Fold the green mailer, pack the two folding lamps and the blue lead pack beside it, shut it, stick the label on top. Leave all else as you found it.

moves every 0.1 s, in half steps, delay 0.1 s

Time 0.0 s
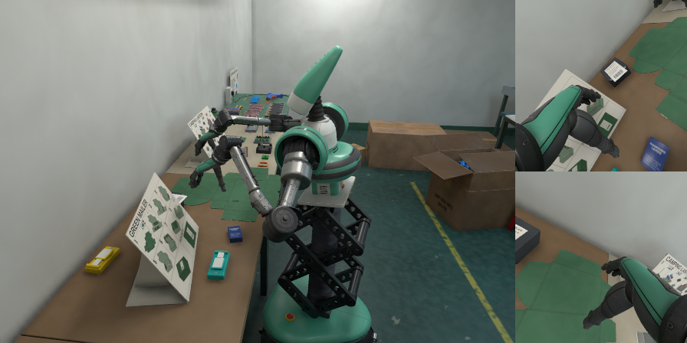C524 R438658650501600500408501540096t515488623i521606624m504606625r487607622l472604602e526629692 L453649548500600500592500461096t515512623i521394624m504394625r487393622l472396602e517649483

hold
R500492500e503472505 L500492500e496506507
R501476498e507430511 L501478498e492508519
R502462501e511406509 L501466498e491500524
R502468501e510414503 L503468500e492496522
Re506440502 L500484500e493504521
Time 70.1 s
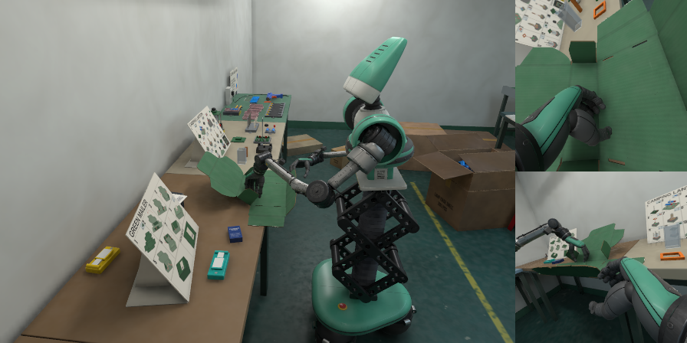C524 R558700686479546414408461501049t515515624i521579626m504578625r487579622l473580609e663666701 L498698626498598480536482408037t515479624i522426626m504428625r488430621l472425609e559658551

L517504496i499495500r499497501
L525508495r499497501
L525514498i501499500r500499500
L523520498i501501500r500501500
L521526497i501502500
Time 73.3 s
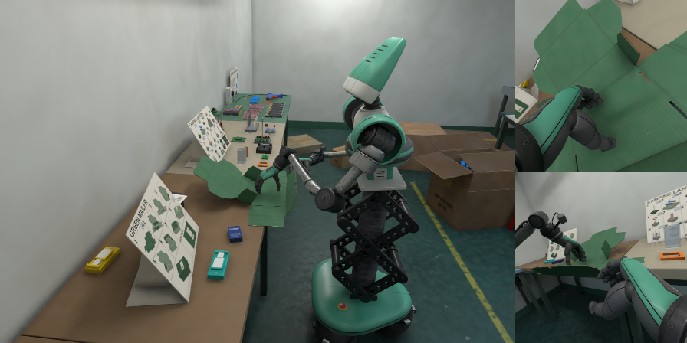C524 R557700686479546414408461501049t515515624i521579626m504578625r487579622l473580609e663666701 L513696634508600499599492490076t515499624i521408626m504408625r487408622l472406607e572670558

L502498501
L503498500
hold
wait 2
L518466497t500495500i500504500m500505500r500503499l500503501
L539434493t500490500i500509500m500510500r500509500l500509502
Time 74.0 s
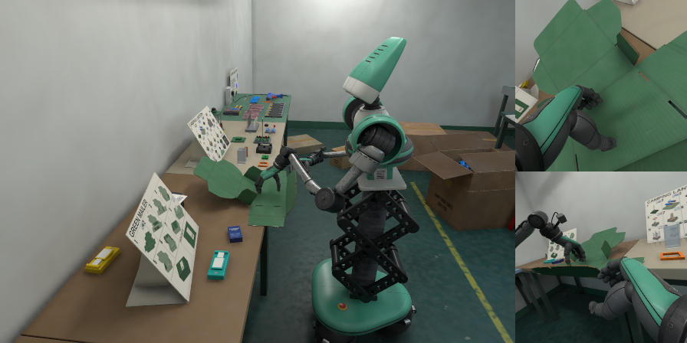C524 R557700686479546414408461501049t515515624i521579626m504578625r487579622l473580609e663666701 L514696634508600499599492490076t515499624i521408626m504408625r487408622l472406607e572670558

L553422489502500501500t500488500i500511500m500512500r500511500l500510502
L561432486502500504500t500489500i500511500m500512500r500512500l500512500
L581456481504500508500t500489500i500511500m500506500r500510500l500510500
L598480475507500511500t500497500i500505500m500505500r500505500l500504500e540520455
L608494473510500513500t500498500i500504500m500504500r500503500l500502500e550520445
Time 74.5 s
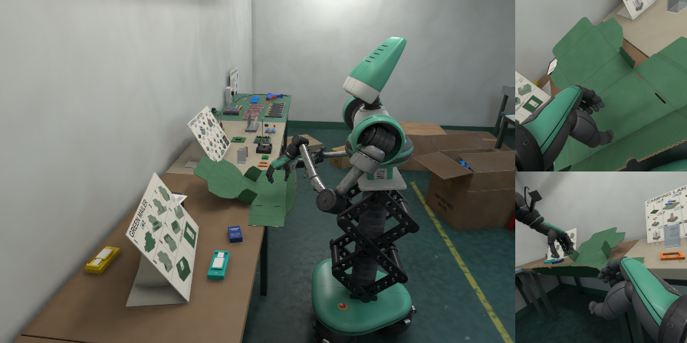C524 R557700686479546414408461501049t515515624i521579626m504578625r487579622l473580609e663666701 L530680630503600502599497490044t515482624i521424626m504423625r487424622l473423609e577672553

L601498475510500513500t500501500m500501500e550516445
L564520485505500509500t500494499i500505499m500501499
L522544495t500498500i500501500m500501500
L493554499t500496500i500502500
L484546500t500501500i500498500
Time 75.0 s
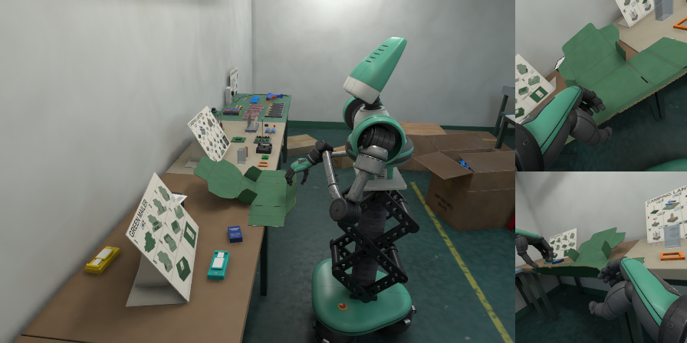C524 R558700686479546414408461501049t515515624i521579626m504578625r487579622l473580609e663667701 L546685626495600508599506490037t515479624i521428625m504426625r487426622l473424609e586674542

L490528500
Lt500501500
hold
hold
L499498502t500498500i500502500m500503500r500503500l500503500
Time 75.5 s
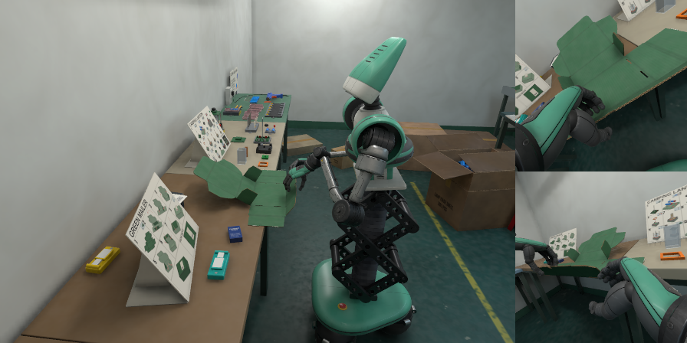C524 R557700686479546414408461501049t515515624i521579626m504578625r487579622l473580609e663666701 L544690626495600507599506490038t515480624i521427625m504427625r487426622l473424609e587675541

L497498500t500495500i500504500m500505500r500505500l500505500
L497498500m500505500r500505500l500505500
L497498500t500496500i500504500m500505500r500506500l500505500
Lt500496500i500504500m500505500r500506500l500505500
L497498500i500504500m500505500r500506500l500505500
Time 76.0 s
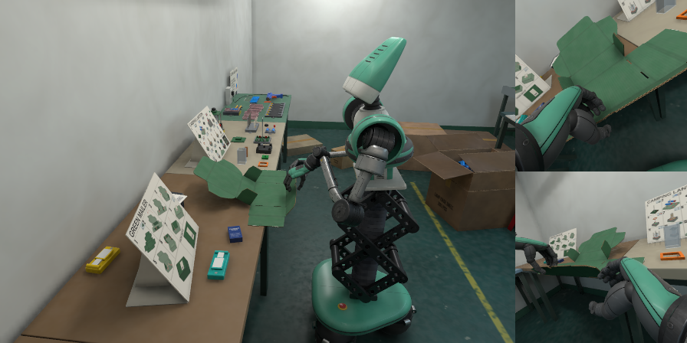C524 R557700686479546414408461501049t515515624i521579626m504578625r487579622l473580609e663667701 L543689626495600508599506490026t515474624i521432625m504434625r487434622l473431609e586674542

Lt500496500i500504500m500505500r500506500l500505500
Lt500496500i500504500m500505500r500506500l500505500
L498498499t500496500i500504500m500505500r500506500l500505500
L497496500t500496500i500504500m500505500r500506500l500505500
Lt500496500i500504500m500505500r500506500l500505500
